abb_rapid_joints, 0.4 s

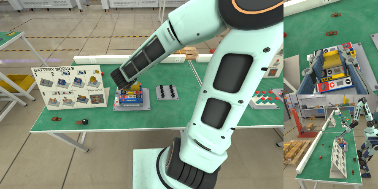R joints 26 23 69 135 79 -47 120, 490 186 1017, 71 -2 -71, -2 -100 1, 35. Torso joints 358. Base. Camera -5 132 1488, 62 -3 -78, -4 -100 0
MoveAbsJ [25.8,23.4,69.3,135.1,79.3,-46.6,120.0], vmax, fine, tool0;
g_MoveTo 34.7;
Set_torso [358.0];
Set_base [0.0,0.0,0.0];

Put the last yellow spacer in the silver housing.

MoveAbsJ [19.4,31.7,62.7,136.7,68.6,-52.5,128.4], vmax, fine, tool0;
g_MoveTo 25.9;
Set_base [0.0,0.1,0.0];
